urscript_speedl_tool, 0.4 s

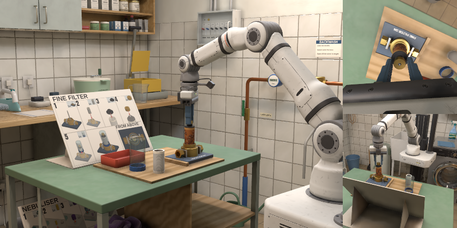R 72 275 1675, 1 100 0, -27 1 -96, 32. Camera 441, 0 15 99, 100 0 0

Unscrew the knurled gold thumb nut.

speedl(in_tool([0.000, 0.000, 0.000, -0.01, 0.00, 0.19]), a=5)
rq_move(255)
